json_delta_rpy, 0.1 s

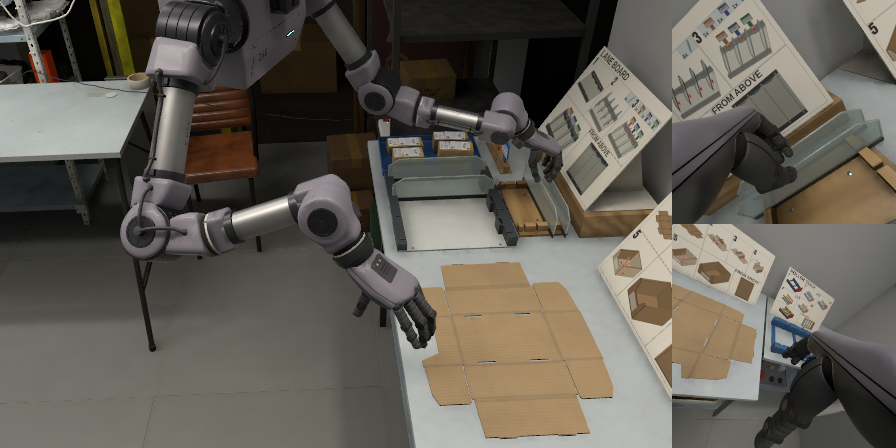R 468 -407 270, 0 0 -100, 100 0 0, 96, tips 15 -12 123, 26 105 124, 5 106 125, -16 106 122, -40 102 103. L 623 401 98, 7 3 -100, -91 -41 -7, 13, tips 15 -33 125, 22 -61 126, 5 -60 125, -12 -61 122, -31 -62 109. Base. Camera 685 -1134 1016, -32 74 -59, 93 38 -2

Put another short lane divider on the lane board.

{"left": {"position": {"x": -1.3, "y": -0.3, "z": -5.0}}}
